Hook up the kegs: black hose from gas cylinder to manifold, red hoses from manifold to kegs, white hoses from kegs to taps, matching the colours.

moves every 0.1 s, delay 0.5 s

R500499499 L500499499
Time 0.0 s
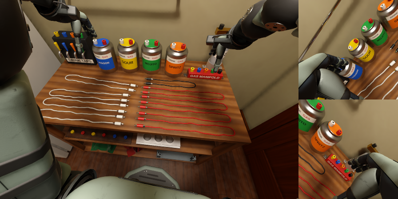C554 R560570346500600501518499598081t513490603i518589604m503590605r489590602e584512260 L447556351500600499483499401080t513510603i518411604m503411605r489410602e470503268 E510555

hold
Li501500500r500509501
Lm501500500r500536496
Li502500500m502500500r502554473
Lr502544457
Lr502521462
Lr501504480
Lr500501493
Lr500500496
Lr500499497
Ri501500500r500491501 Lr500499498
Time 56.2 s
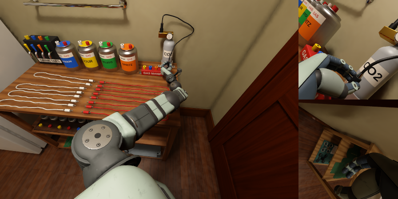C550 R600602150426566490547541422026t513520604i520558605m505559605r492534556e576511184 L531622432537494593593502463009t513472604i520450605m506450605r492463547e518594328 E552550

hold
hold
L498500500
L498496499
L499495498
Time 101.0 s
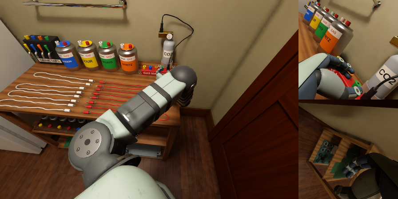C550 R600602150426566490547541422026t513520604i520558605m505559605r492534556e576511183 L523617409538509592593500462026t513480605i520441605m506442605r492466555e524561325 E552550

L505488494498513515500
L506491493498513515500
L508493493498512515500
L509495492498512515500
L510497491498513515500
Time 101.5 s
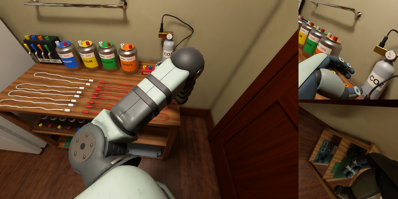C550 R600602150426566490547541422026t513520604i520558605m505559605r492534556e576511184 L522603402549520585584516448026t513480605i520441605m506442605r492466555e523545320 E552550

L510498490498513515500
L510498490498513515500
L511498490497513515500
L511498491497513515500
L511498491498513515500
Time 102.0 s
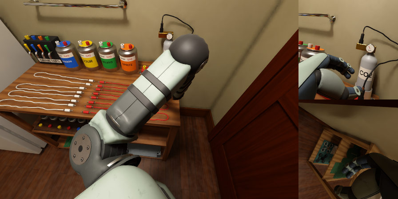C550 R600602150426566490547541422026t513520604i520558605m505559605r492534556e576511184 L527599398559538572563534430026t513480605i520441605m506442605r492466555e521536316 E552550

L511498490498513515500
L511498490497513516500
L512498489497513516500
L512498489498513515500
L512499490498513515500
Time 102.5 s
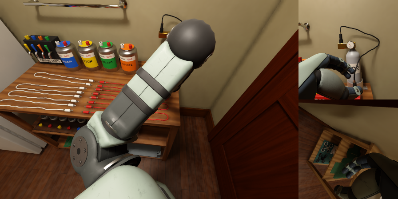C550 R600602150426566490547541422026t513520604i520558605m505559605r492534556e576511184 L533599393561557555534544417026t513480605i520441605m506442605r492466555e518527309 E552550

L512499491498514515500e491491498
L512499490498514515500e486489501
L511498490498513515500e490491498
L510498491498511514500
L509498492498510512500
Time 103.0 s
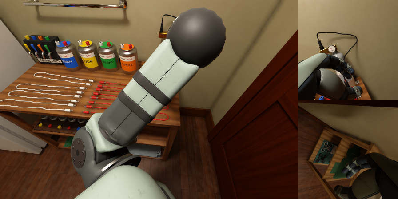C550 R600602150426566490547541422026t513520604i520558605m505559605r492534556e576511184 L539599387553575540502546411026t513480605i520441605m506442605r492466555e517521302 E552550

L506499494499508509500
L504499496499506507500
L502500498
L500499499500501501500
hold
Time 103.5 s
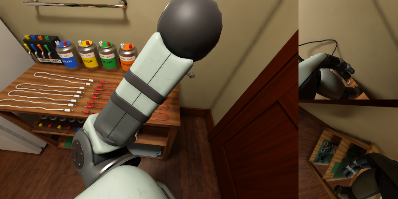C550 R600602150426566490547541422026t513520604i520558605m505559605r492534556e576511184 L545599382539588526470539413026t513480605i520441605m506442605r492466555e513517300 E552550

hold
L499500500
B501501503
B501502507
B501502507
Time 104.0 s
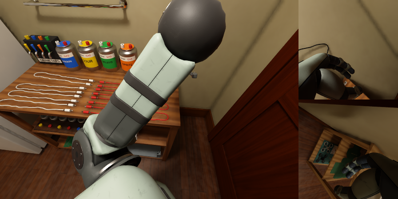C550 R600602150426566490547541422026t513520604i520558605m505559605r492534556e576511184 L547599380531592522459534415026t513480605i520441605m506442605r492466555e513517299 E552550

hold
B501500501
B501500503
B501501505
B501502506
B502502507
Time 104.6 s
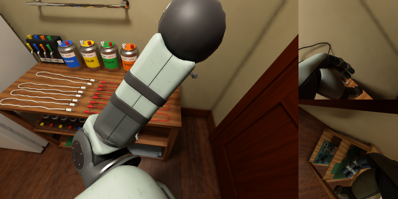C550 R600602150426566490547541422026t513520604i520558605m505559605r492534556e576511184 L547599380531592522459534416026t513480605i520441605m506442605r492466555e513517298 E552550

B502502508
B502502508
B502503508
B502502508
B501502507
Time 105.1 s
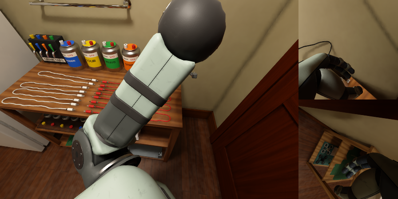C550 R600602150426566490547541422026t513520604i520558605m505559605r492534556e576511184 L547599380531592522459534416026t513480605i520441605m506442605r492466555e513517299 E552550

B501501506
B501502505
B501501504
hold
hold
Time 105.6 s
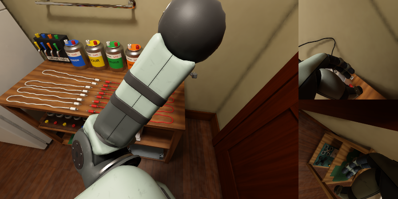C550 R600602150426566490547541422026t513520604i520558605m505559605r492534556e576511184 L547599380531592522459534416026t513480605i520441605m506442605r492466555e513517299 E552550

hold
hold
hold
hold
hold
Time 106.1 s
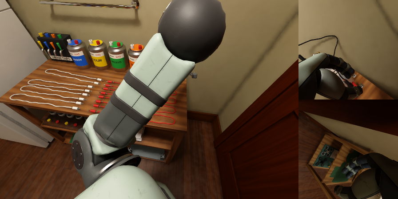C550 R600602150426566490547541422026t513520604i520558605m505559605r492534556e576511184 L547599380531592522459534416026t513480605i520441605m506442605r492466555e514517299 E552550

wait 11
R500500500
hold
hold
R495491499502502501500e494495506 L496503502499501504500
R490481498503503502500e487490513 L493506505498502508500
R483470497505505504500e481487522 L488509508497503512500
R477464497508506505500e480488528 L484511510496504514500
R472463499511508505500e480489529 L485513510495505515500
R469467503512508505500e482492527 L487512510496504514500
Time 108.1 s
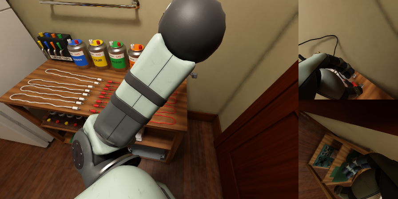C550 R600602150425566491546541422026t513520604i520558605m505559605r492534556e577511184 L547599380531593522459534416026t513480605i520441605m506442605r492466555e514517299 E552550

R469476507513507504500e484494522 L490509507497503512500
R472485511512506503500e485496516 L492506505498502508500
R477493512510504502500e487497511 L495503502499501504500
R482498511508502501500e490498508
R490500506e495499505
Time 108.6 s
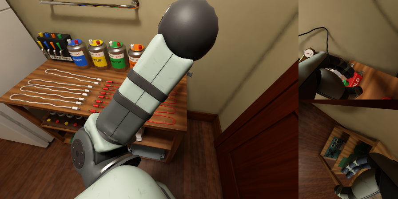C550 R589586150421560508534555424026t513520604i520558605m505559605r492534556e567505195 L541605384510599514447517417026t513480605i520441605m506442605r492466555e514519303 E552550

hold
hold
hold
hold
hold
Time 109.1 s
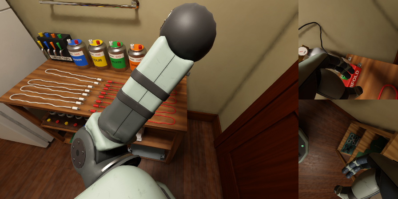C550 R577580156419554524527569433026t513520604i520558605m505559605r492534556e559503203 L537607386500599511443509418026t513480605i520441605m506442605r492466555e515521305 E552550

hold
L500499500
hold
R499499500
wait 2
R499500499501500500500 B499504502
B498516508
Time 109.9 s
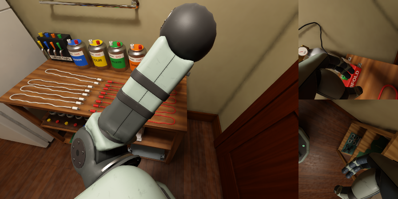C550 R577580156419554524527569433026t513520604i520558605m505559605r492534556e559502203 L538607386500599511444509418026t513480605i520441605m506442605r492466555e515521305 E552550

L498500500 B495532515
B493545521
B491551524
B492548523
B494539519
B497522511
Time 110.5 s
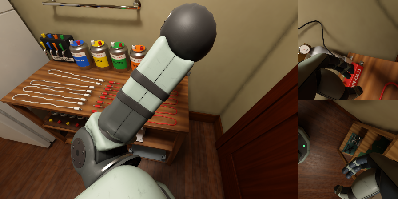C549 R577581156419553525526570434026t513520604i520558605m505559605r492534556e558502203 L537607387499599512443509418026t513480605i520441605m506442605r492466555e515521306 E552550

B499506507
B502497516
B504495532
B505494550
B506494561
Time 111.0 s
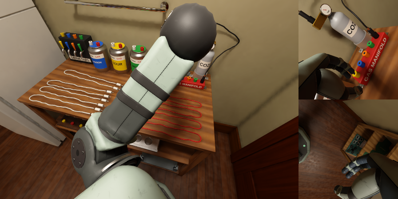C550 R577579155420554524527569433026t513520604i520558605m505559605r492534556e561502200 L538608386500599511444509418026t513480605i520441605m506442605r492466555e518521303 E552550

B508494567
B508495568
B507495563
B506495554
B504496540
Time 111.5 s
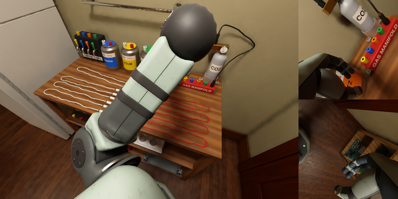C550 R577580156419554524526570434026t513520604i520558605m505559605r492534556e557502202 L538607386500599511444509418026t513480605i520441605m506442605r492466555e516521305 E552550

B502498524
hold
hold
hold
hold
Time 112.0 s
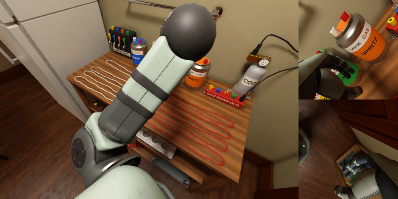C550 R577580156419554524527570433026t513520604i520558605m505559605r492534556e558502202 L538607386500599511444509418026t513480605i520441605m506442605r492466555e516521305 E552550

hold
L492500504500500501500
L483500509499501502500
L475500514499501503500
L470504517499501504500
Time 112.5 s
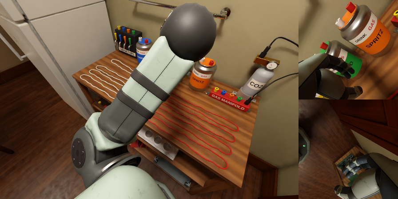C550 R577580156419554524527570433026t513520604i520558605m505559605r492534556e559502203 L538607386500599511444509418026t513480605i520441605m506442605r492466555e515521305 E552550

L474517515499501505500
L483530510499502505500
L491535505499501504500
L496532501499501503500
L498525498
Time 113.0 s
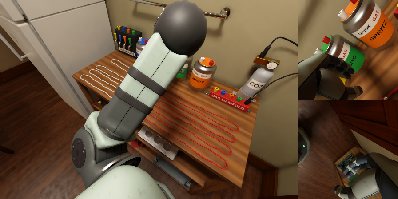C550 R577580156419554524527570433026t513520604i520558605m505559605r492534556e559502203 L531607390497599510442507418026t513480605i520441605m506442605r492466555e512521309 E552550

L499518498500500501500
L499509498
L499503499
hold
hold
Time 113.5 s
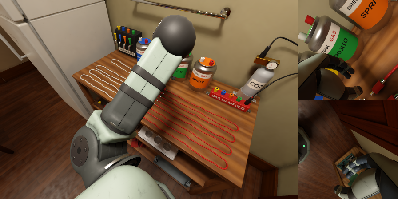C550 R577580156419554524526570433026t513520604i520558605m505559605r492534556e559502203 L524622394490599508440500420026t513480605i520441605m506442605r492466555e512528318 E552550

L499510498498500497500
L498522497496500495500
L497530498496500495500
L497531499498499496500
L498523499499499498500
L499515499
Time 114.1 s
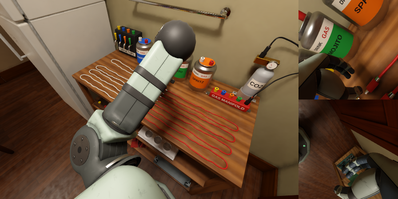C550 R577580156419554524527570433026t513520604i520558605m505559605r492534556e559502203 L524626394489599508440500420026t513480605i520441605m506442605r492466555e513531320 E552550

L500506499
L499502499
hold
hold
L499502500
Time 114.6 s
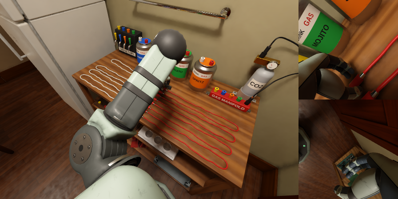C550 R577580156419554524527570433026t513520604i520558605m505559605r492534556e559502202 L523640392495600503441500419026t513480605i520441605m506442605r492466555e511539327 E552550

L500504500t500498500i500501500m500502500
Lt500495500i500504500m500505500
Lm500505500
L499505500t501494500i500504500m500506500
Lt501494500i500504500m500506500
Lt501493499i500504500m500506499
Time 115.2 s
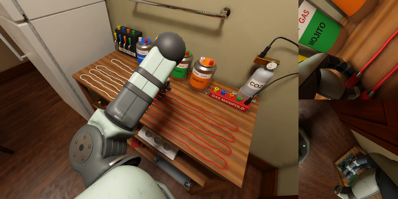C550 R577580156419554524527570433026t513520604i520558605m505559605r492534556e559502203 L523641393495600503441500419026t513480604i520441605m506442605r492466555e512540329 E552550

Lt501492499i500504500m500506499
L499505501i500505500m500505500
Lt501496499i500505500m500501500
Lt501497499i500505500m500499500
Li500505500
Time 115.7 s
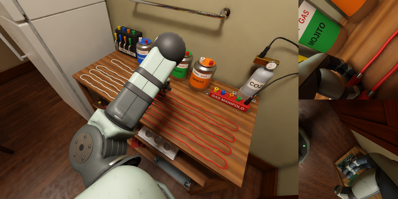C549 R577580156419554524527570434026t513520604i520558605m505559605r492534556e559502203 L523641393495600503441500419018t512479605i520447605m506450606r492466555e512540329 E552550

Lt501492498i500501499m500503499
Lt501484496i499503498m499506497r500500499
Lt502477494i498506497m499509496r500500497
L499504500t503476493i498509497m499509496
L499500500
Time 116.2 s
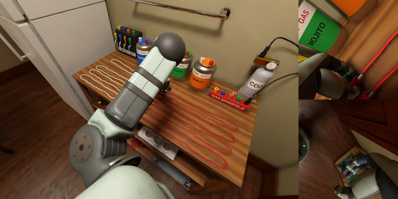C550 R577580156419554524527570434026t513520604i520558605m505559605r492534556e559503203 L523641393495600503441500419014t512480605i520453606m506453605r492466555e512540329 E552550

L499495501t502478493r500500498
L499487500i498509496m499510495r500500498e501493495
L499479499r500500498e500489493
L499476498e499487492
L499478499r500500498
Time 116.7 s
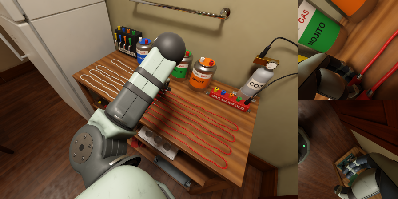C550 R577580156419554524527570434026t513520604i520558605m505559605r492534556e559502203 L523641393495600503441499419010t512477605i519454605m505454605r492466553e512540329 E552550

L499486500
hold
Lr500499499
hold
L500498499500500499500t502477492i499511495m500511494r500499499
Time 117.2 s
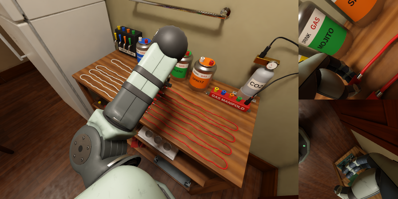C550 R577580156419554524527570433026t513520604i520558605m505559605r492534556e559502203 L523635392495600503441500419010t512477605i519453605m504454605r492466550e511536326 E552550

L501493499500499496500t502476491r500499499
L501486498500496493500
L502478497500493489500r500499499
L503473497500492487500
L504470496500491485500
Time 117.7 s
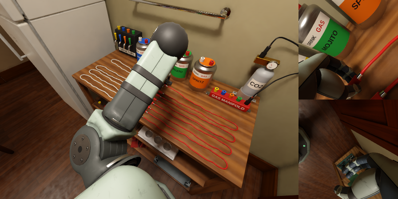C550 R577580156419554524527570433026t513520604i520558605m505559605r492534556e559502203 L523631393495600503441500419010t512477605i519453605m504454605r492465548e511534324 E552550

L505470495500490484500
L507474494500490483500
L510479494501490483500
L513485492501490484500
L516489491500490484500
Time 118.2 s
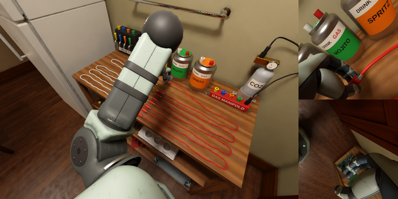C550 R577580156419554524527570433026t513520604i520558605m505559605r492534556e559502203 L525622392512599504450509414010t512476605i520454605m505454605r492464547e506528323 E552550

L518492490500490483500
L520496489500490484500
L521499488500490484500e513504494
L522500488500490484500e516506494
L522501488500490483500
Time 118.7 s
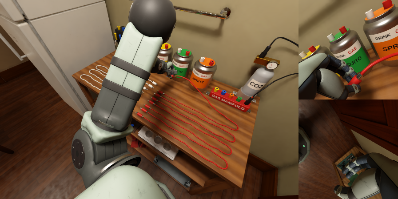C550 R577580156419554524527570433026t513520604i520558605m505559605r492534556e559502203 L532611389540591509472522407010t512476605i520454605m505454605r492464547e501520319 E552550

L522501488500490483500
L522502488500490484500
L523502488500490484500
L523502488501490483500
L522502488501489483500
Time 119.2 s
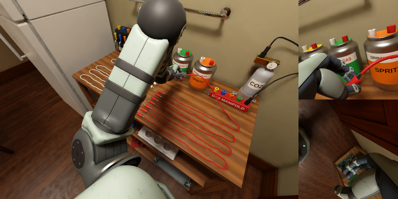C550 R577580156419554524527570433026t513520604i520558605m505559605r492534556e559502203 L543609383562576519496527404010t512476605i520454605m505454605r492464547e505520315 E552550

L522501489500489483500e516526510
L522500489500489483500
L523500488501489483500
L522500488501489484500m499512493
L522501488501489483500e530533487
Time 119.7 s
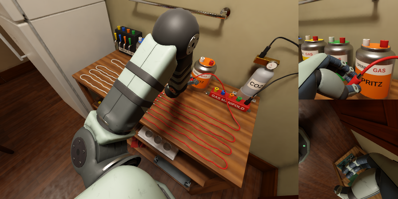C550 R577580156419554524527570433026t513520604i520558605m505559605r492534556e559502203 L556609377577556531520525405010t512476605i520454605m505454605r492464547e512525315 E552550

L523502489501490483500e531531478
L525504488501490483500e530531473
L524506489501490484500e526531473
L522511492500492486500e520533480
L519517495500494489500
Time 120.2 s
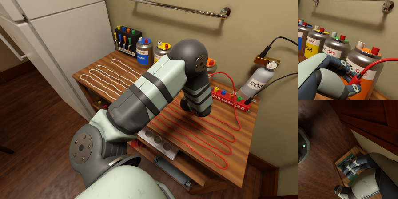C550 R577580156419554524527570433026t513520604i520558605m505559605r492534556e558502203 L569609372583532546544516411010t512476605i520454605m504454605r492464547e522540318 E552550

L512521500500496494500
L506520502
L502511502
L499503501
hold
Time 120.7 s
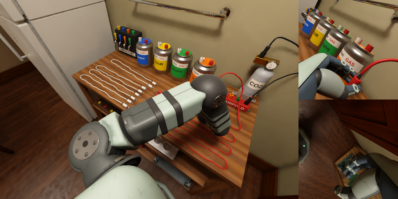C550 R577580156419554524526570434026t513520604i520558605m505559605r492534556e558502203 L581613367580509560560502420010t512477605i520454605m504454605r492464547e535556306 E552550

hold
hold
hold
hold
L498499501
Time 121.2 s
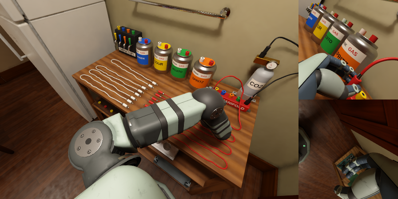C550 R577580156419554524527570433026t513520604i520558605m505559605r492534556e558502203 L584619367578507562562500422010t512477605i520454605m504454605r492464547e538566304 E552550

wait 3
L506499506501501499500
L513499513
L518500520502500500500t502476491i497512495m500512493
L520500522502500500500
L520500520
